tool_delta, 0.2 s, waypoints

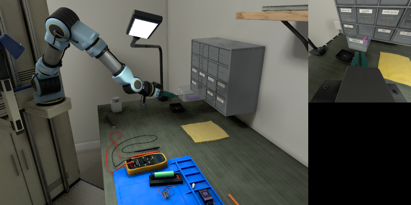R 76 398 1082, 75 40 53, 54 10 -84, 5. Camera 541, -1 37 93, 100 4 0

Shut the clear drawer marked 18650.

R515480546500500500502
